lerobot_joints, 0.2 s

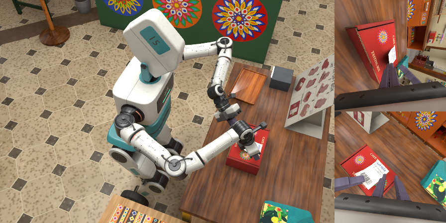R joints 90 26 -73 77 -100 84 14, 619 -86 970, 33 24 -91, 59 -81 0, 30. L joints 97 31 -97 118 44 -60 1, 543 -13 959, 69 -39 -60, 65 -2 76, 0. Torso joints 289. Base. Camera 544 -918 2233, -25 57 -78, 93 37 -2
{"right_j1.pos": 90.3, "right_j2.pos": 25.7, "right_j3.pos": -72.9, "right_j4.pos": 76.9, "right_j5.pos": -99.5, "right_j6.pos": 83.6, "right_j7.pos": 13.8, "right_grip.pos": 23, "left_j1.pos": 97.0, "left_j2.pos": 31.2, "left_j3.pos": -97.0, "left_j4.pos": 117.8, "left_j5.pos": 43.8, "left_j6.pos": -60.2, "left_j7.pos": 0.9, "left_grip.pos": 0, "t1.pos": 289.0, "forward.pos": 0.0, "left.pos": 0.0, "turn_left.pos": 0.0}

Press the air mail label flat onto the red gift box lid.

{"right_j1.pos": 89.7, "right_j2.pos": 20.9, "right_j3.pos": -74.1, "right_j4.pos": 75.4, "right_j5.pos": -101.4, "right_j6.pos": 82.2, "right_j7.pos": 17.1, "right_grip.pos": 23, "left_j1.pos": 96.9, "left_j2.pos": 31.4, "left_j3.pos": -96.8, "left_j4.pos": 117.6, "left_j5.pos": 45.3, "left_j6.pos": -59.7, "left_j7.pos": 0.4, "left_grip.pos": 0, "t1.pos": 289.0, "forward.pos": 0.0, "left.pos": 0.0, "turn_left.pos": 0.0}
